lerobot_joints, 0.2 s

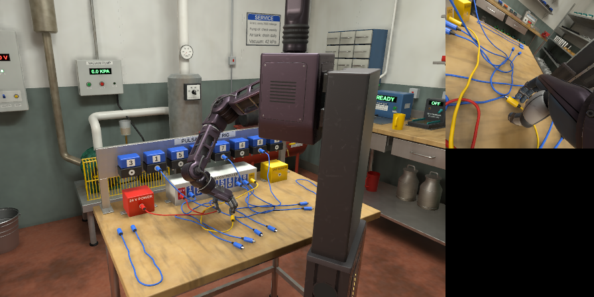R joints 69 6 -131 81 -78 79 48, 301 -82 866, 1 -18 -98, -86 -50 8, 29, tips 12 19 104, 18 60 105, 4 60 105, -10 60 102, -23 62 92. Torso joints 835. Base. Camera -225 844 1414, 48 -83 -28, -86 -50 0
{"j1.pos": 69.3, "j2.pos": 6.1, "j3.pos": -131.2, "j4.pos": 81.3, "j5.pos": -78.2, "j6.pos": 78.7, "j7.pos": 48.3, "grip.pos": 35, "thumb_x.pos": 12.3, "thumb_y.pos": 18.6, "thumb_z.pos": 104.4, "index_x.pos": 17.5, "index_y.pos": 59.7, "index_z.pos": 105.3, "middle_x.pos": 3.8, "middle_y.pos": 59.9, "middle_z.pos": 105.2, "ring_x.pos": -10.3, "ring_y.pos": 60.0, "ring_z.pos": 101.9, "little_x.pos": -22.8, "little_y.pos": 61.6, "little_z.pos": 91.8, "t1.pos": 834.7, "forward.pos": 0.0, "left.pos": 0.0, "turn_left.pos": 0.0}

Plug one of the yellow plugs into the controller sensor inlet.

{"j1.pos": 69.2, "j2.pos": 6.2, "j3.pos": -131.1, "j4.pos": 81.2, "j5.pos": -78.1, "j6.pos": 78.7, "j7.pos": 48.3, "grip.pos": 36, "thumb_x.pos": 12.7, "thumb_y.pos": 18.7, "thumb_z.pos": 105.0, "index_x.pos": 17.6, "index_y.pos": 59.7, "index_z.pos": 105.3, "middle_x.pos": 3.6, "middle_y.pos": 60.5, "middle_z.pos": 105.2, "ring_x.pos": -10.3, "ring_y.pos": 60.0, "ring_z.pos": 101.8, "little_x.pos": -22.8, "little_y.pos": 61.6, "little_z.pos": 91.8, "t1.pos": 834.7, "forward.pos": 0.0, "left.pos": 0.0, "turn_left.pos": 0.0}
